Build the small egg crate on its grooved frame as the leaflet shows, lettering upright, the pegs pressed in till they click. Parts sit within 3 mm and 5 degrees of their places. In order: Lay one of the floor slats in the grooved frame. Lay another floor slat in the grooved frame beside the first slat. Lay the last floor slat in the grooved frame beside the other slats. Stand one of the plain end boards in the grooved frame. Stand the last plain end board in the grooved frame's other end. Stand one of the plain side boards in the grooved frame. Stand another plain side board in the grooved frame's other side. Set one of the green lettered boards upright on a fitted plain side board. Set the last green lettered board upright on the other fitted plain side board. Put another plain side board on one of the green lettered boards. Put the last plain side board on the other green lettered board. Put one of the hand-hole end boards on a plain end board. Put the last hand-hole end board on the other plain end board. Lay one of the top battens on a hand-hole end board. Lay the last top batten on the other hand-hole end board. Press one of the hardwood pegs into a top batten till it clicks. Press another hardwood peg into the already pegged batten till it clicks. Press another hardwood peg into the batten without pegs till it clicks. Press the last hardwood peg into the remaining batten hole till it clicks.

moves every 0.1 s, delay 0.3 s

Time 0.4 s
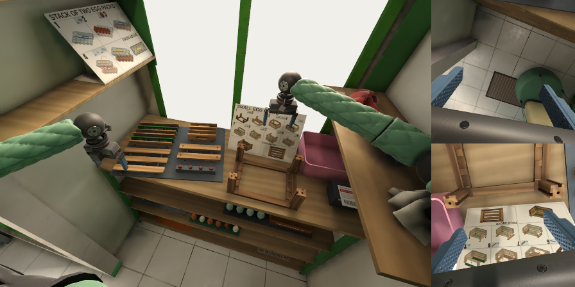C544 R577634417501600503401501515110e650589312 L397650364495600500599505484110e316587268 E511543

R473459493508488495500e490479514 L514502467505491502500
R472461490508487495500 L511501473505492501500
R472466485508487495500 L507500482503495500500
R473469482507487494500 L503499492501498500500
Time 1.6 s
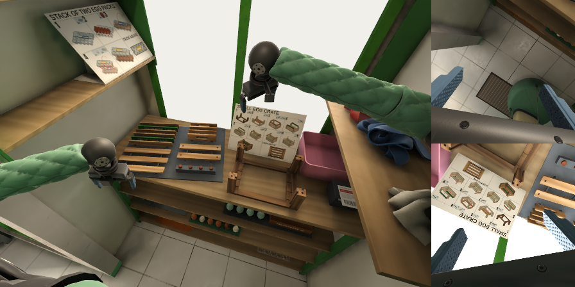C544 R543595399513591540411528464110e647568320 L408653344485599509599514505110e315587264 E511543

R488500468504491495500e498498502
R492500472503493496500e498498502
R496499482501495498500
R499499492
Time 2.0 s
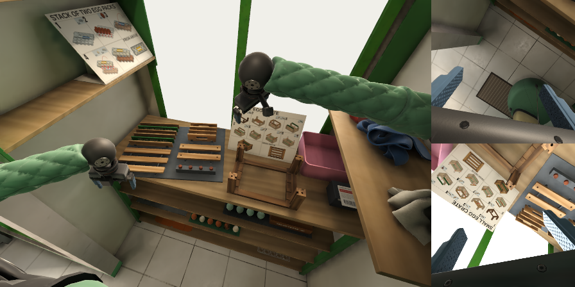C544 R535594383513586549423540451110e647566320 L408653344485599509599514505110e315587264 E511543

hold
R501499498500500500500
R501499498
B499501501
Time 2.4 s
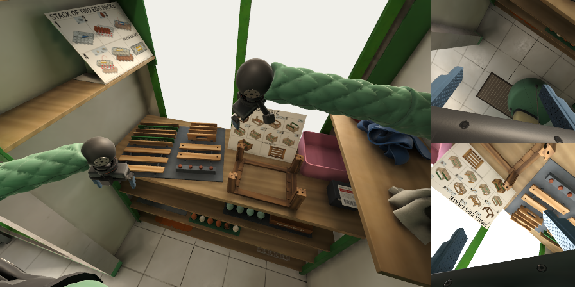C544 R533593378513585552427543447110e648564320 L408652344485599509599514505110e315587264 E511543

B498505502
B496510504
B493515506
B491519508
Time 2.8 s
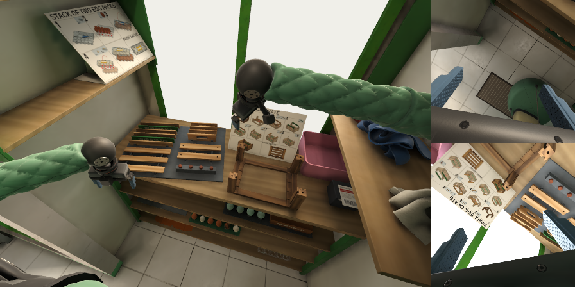C544 R533593377513585551427543447110e647564320 L408652344485599509599514505110e315587264 E511543

B489524510
B487528511
B485532513
B484535515
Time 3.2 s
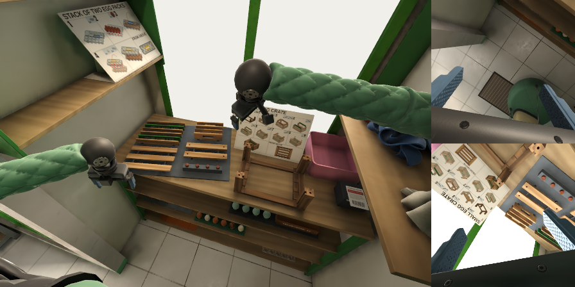C544 R532593377513585551427543447110e646564320 L407652344485598509599514505110e314586263 E511543

B482539517
B480543518
B479546519
B478547520
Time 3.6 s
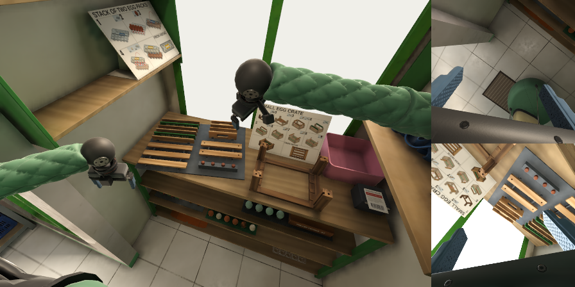C544 R533593377513585551427543447110e650564320 L407652344485599509599514505110e317586265 E511543

B477549521
B476551521
B476551521
B476553522
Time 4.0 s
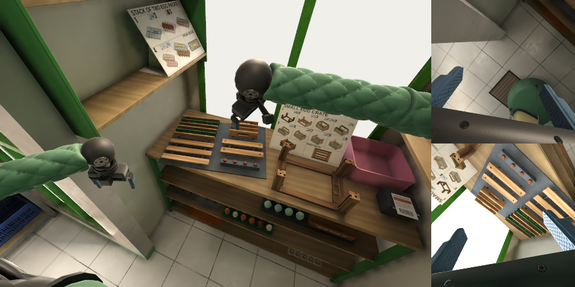C544 R533593377513585551427543447110e651564320 L407653344485599509599514505110e318586266 E511543

B476551521
B476551522
B477550521
B478548520
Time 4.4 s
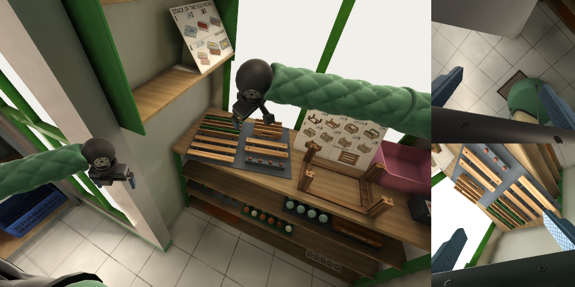C544 R533593377513585551427543447110e652564320 L408652344485599509599514505110e319587266 E511543

B478546520
B479545519
B480542517
B482537516
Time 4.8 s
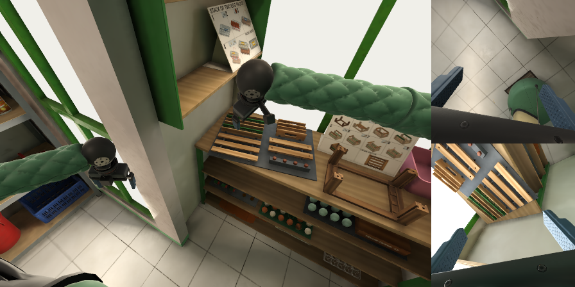C544 R534593377513585551427543447110e652564319 L408653344485599509599514505110e319587266 E511543

B484534515
B486532513
B488526510
B490521509
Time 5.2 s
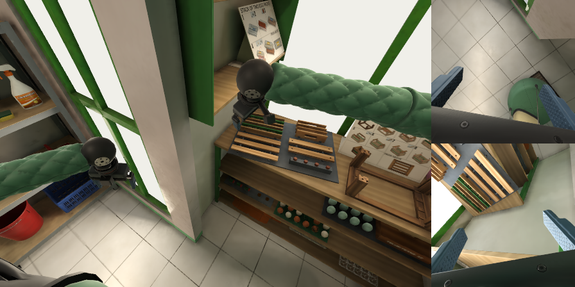C544 R534593378513585551427543447110e652564320 L408653344485599509599514505110e319587266 E511543

B492517507
B494513505
B497508503
hold
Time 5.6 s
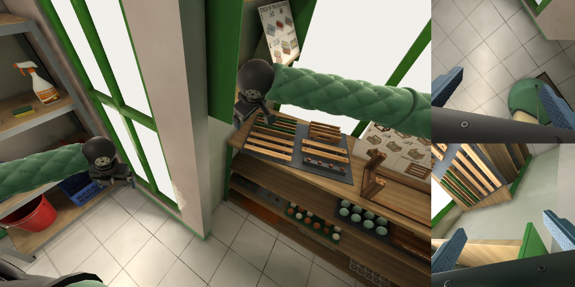C544 R534593378513585551427543447110e649564320 L409653345485599509599514505110e317588265 E511543

hold
hold
hold
hold
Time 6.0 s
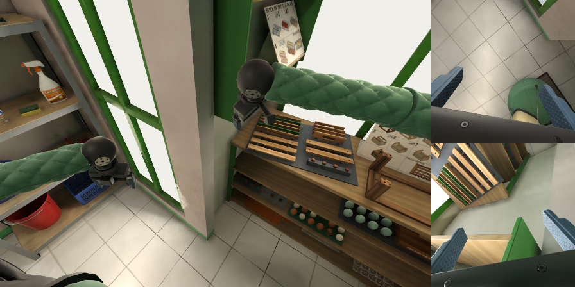C543 R534593378513585551427543447110e649564320 L409653345485599509599514505110e317588265 E511543

hold
hold
hold
hold
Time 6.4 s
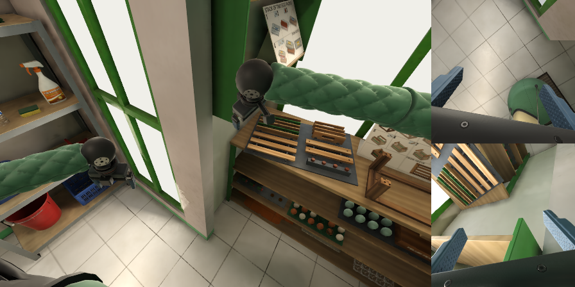C544 R533593377513585551427543447110e647564320 L408652344485599509599514505110e315587264 E511543

R504500498
R513507495499497498500
R524514491498494496500
R535519488497493495500
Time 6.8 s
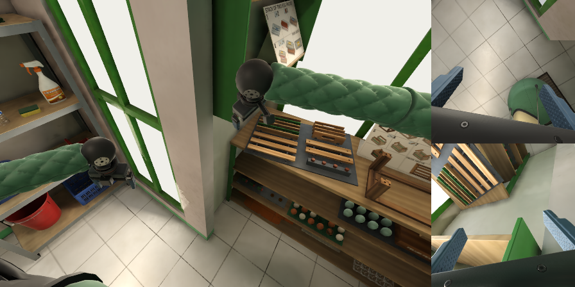C544 R533593378513585551427543447110e648564320 L408653344485599509599514505110e316587264 E511543

R541522486496492495500
R545524484495492494500e531503468
R547524482494493494500
R547522481493494494500
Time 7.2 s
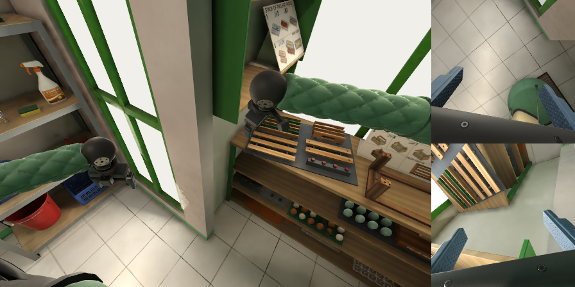C544 R544600374514586549434545440110e656566313 L408652344485599509599514505110e315587264 E511543

R548521480493494495500
R547518479492495496500
R549517478492496496500e526498460
R549515477492496496500e525496459
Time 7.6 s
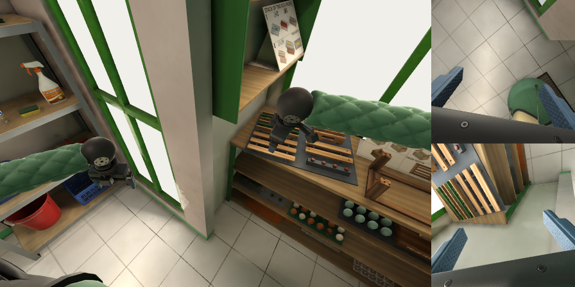C544 R561610368516588544444545430110e670567297 L408652345485599509599514505110e315587264 E511543

R549513475491497497500e522496459
R548511474490499498500e521496459
R548509474490500499500
R549507472491501501500
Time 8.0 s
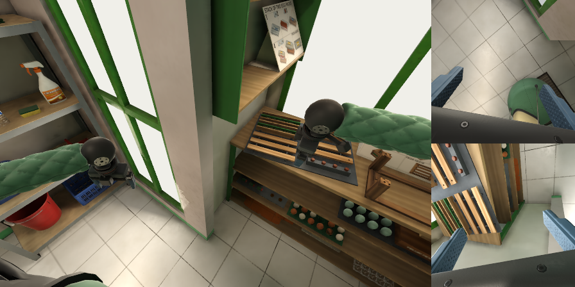C543 R585619358519592533453538421110e682567278 L407653345485599509599514505110e315587264 E511543

R547505471491502502500
R548504468490503503500
R545501468491504504500e511491454
R545498468491505505500
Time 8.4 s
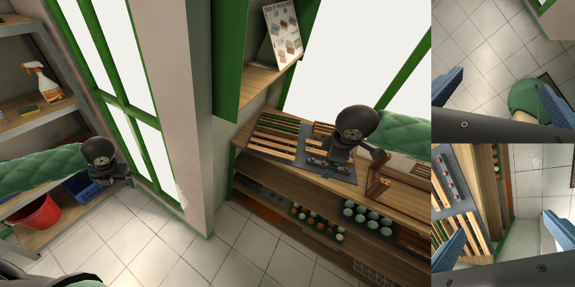C543 R605622346519596520453526416110e691564258 L407652345485599509599514505110e314586264 E511543

R543497467492506506500
R539496468493507507500
R535494470494507508500
R527493475495507507500
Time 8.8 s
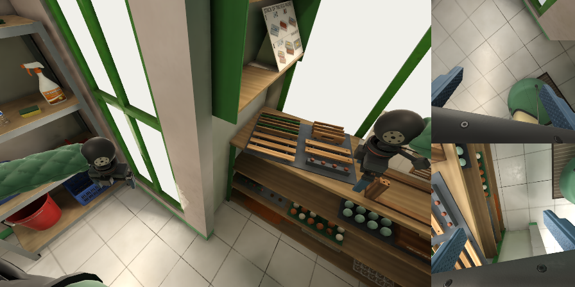C543 R624624333513599506446512417110e696562235 L407653345485599509599514505110e314587265 E511543

R520494481496506506500
R510496489
hold
hold
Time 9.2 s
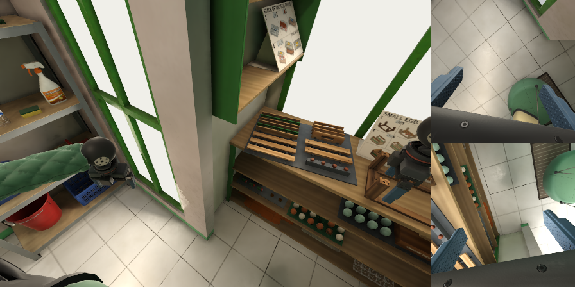C543 R637622322502600497437499422110e698558215 L407653346485598509599514505110e314587265 E511543

R499499500
hold
hold
R500498497
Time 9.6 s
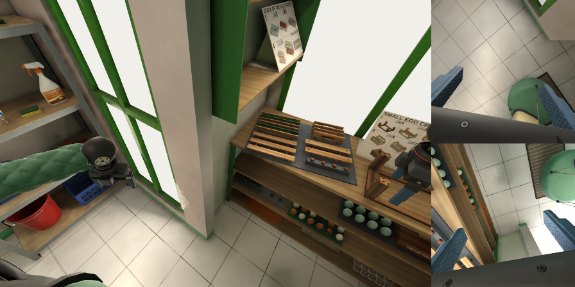C543 R639621320500600496436497423110e698558211 L407653346485598509599514505110e314588265 E511543

R499498497
R499498498
hold
hold
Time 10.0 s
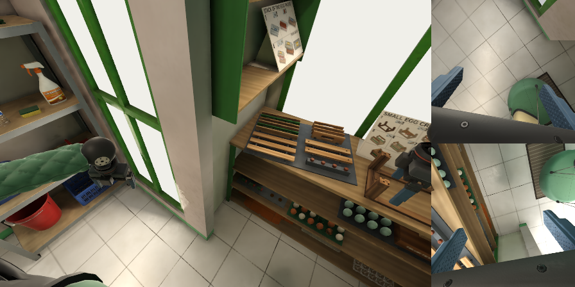C543 R639621320500600496436497423110e698558211 L407653345485598509599514505110e314587265 E511543

hold
B504501502
B509501505
B514501507
B519502509
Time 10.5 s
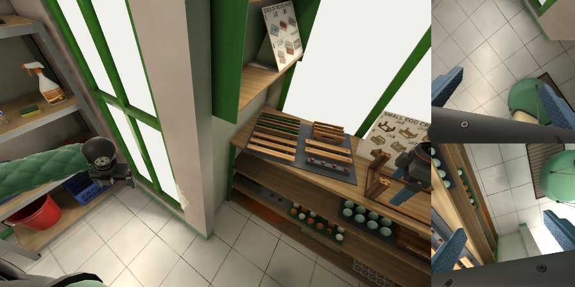C543 R639621320500600496436497423110e698558210 L407653346485598509599514505110e314587265 E511543

B524502512
B528503514
B532503516
B536504518
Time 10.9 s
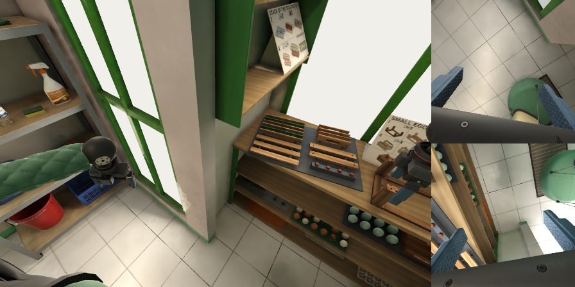C543 R639621321500600496436497423110e698558213 L407653347485598509599514505110e315588267 E511543

B539504520
B541504521
B544505522
B544505522
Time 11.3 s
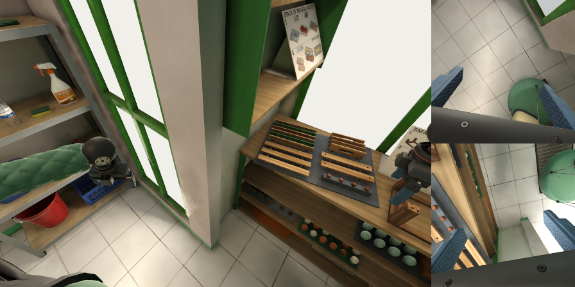C543 R639621320500600496436497423110e697558211 L407653346485598509599514505110e314588266 E511543

B545505523
B545505523
B545505523
B545505523
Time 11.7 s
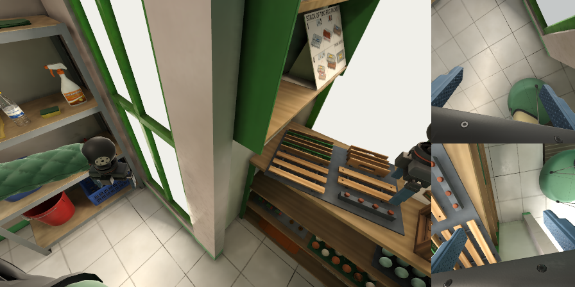C543 R639621320500600495436497423110e697558207 L407653346485599509599514505110e314588264 E511543

B543504522
B539504520
B537504518
B535504517
